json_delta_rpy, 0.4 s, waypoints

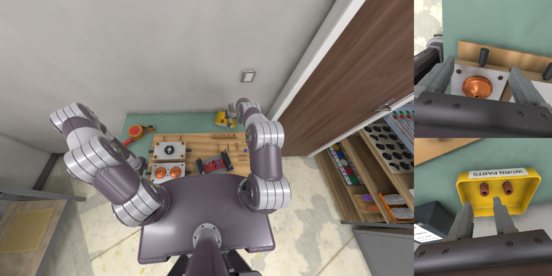R 625 -231 90, 33 -9 -94, 19 98 -2, 36. L 273 352 93, 0 0 -100, 100 -5 0, 94. Base. Camera 9 -4 923, 49 -4 -87, -8 -100 0

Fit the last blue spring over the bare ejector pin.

{"right": {"position": {"x": -19.3, "y": -8.3, "z": 9.8}, "rotation": {"roll": -2.5, "pitch": 2.4, "yaw": 16.4}, "grip": 0.41}, "left": {"position": {"x": 0.3, "y": -0.1, "z": 0.1}}}
